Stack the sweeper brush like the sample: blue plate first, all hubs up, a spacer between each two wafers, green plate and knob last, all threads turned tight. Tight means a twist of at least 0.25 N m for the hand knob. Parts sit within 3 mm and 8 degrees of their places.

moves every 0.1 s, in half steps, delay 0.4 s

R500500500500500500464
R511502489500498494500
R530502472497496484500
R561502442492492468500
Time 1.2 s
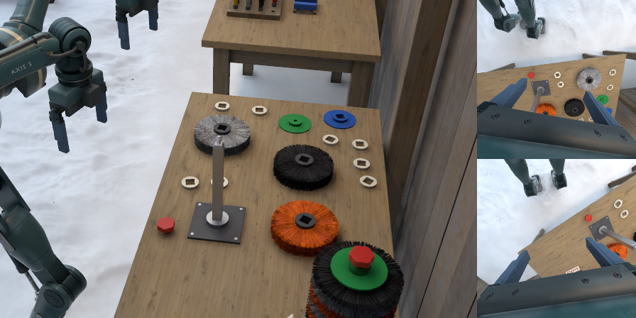C538 R428690507501600500547500588110e369647462 L446683603501600500547500589110e387644647

R587500415485488455500e480502463
R600492394479482445500e473502457
R603480384471476442500e469506452
R595470380465474442500e469508450
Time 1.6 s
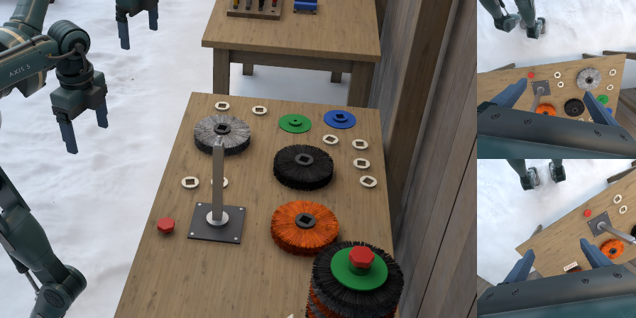C538 R432690503508600499545497589084e369648461 L446683603501600500547500589110e387644647

R589460377457470442500e465510448
R575450377449466445500e461510450
R565442382439464446500e457512450
R550436391431462450500e455514451
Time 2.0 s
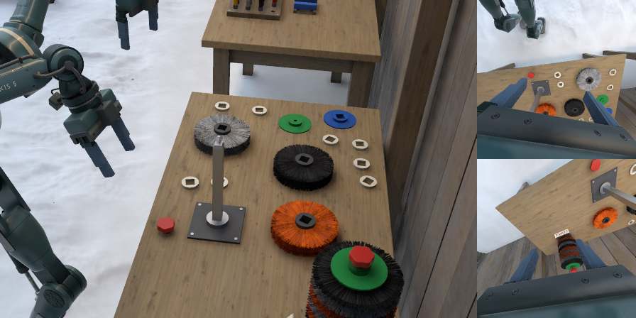C538 R453687481546588486531499595074e364649452 L446683603501600500547500589110e387644647

R533440406425460456500e455516453
R518446425424462462500
R505454444420462467500
R492468460418462473500
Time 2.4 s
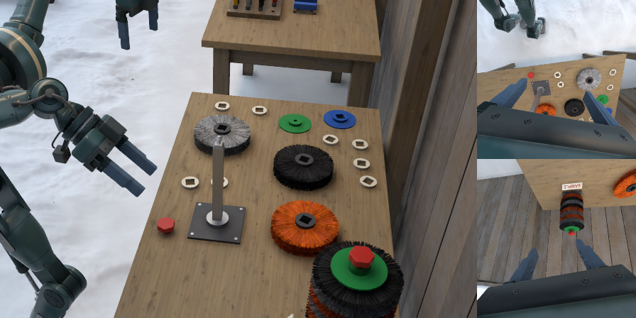C538 R468677456580554473512529595074e356651442 L446683603501600500547500589110e387644647

R482482473417464479500
R473496486417466483500
R468512498417466485500
R460528506413466489500
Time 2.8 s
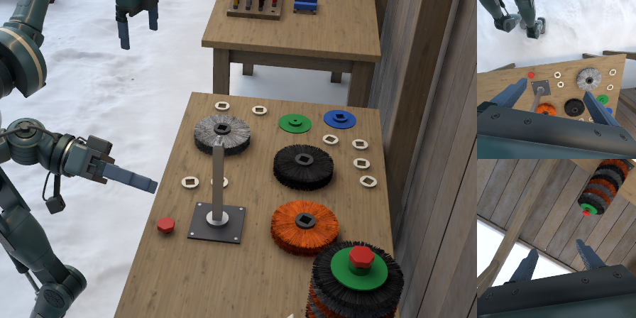C538 R470666441596517478502575567074e347655432 L446683603501600500547500589110e387644647

R453546511413466493500
R447560515414466495500
R443574515418466499500
R437590514418464503500
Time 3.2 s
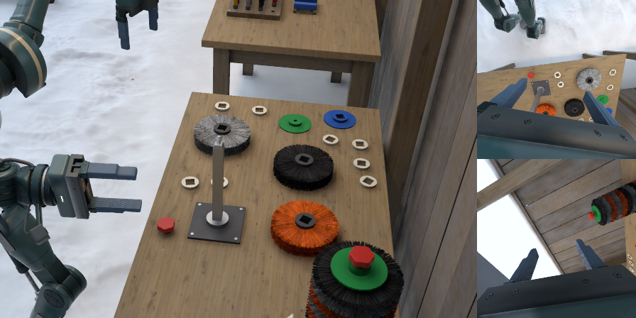C538 R464667439600499499501599512074e338664423 L446683603501600500547500589110e387644647

R430604510416464505500
R424616504418464509500
R418624501420462511500
R413624493425462514500
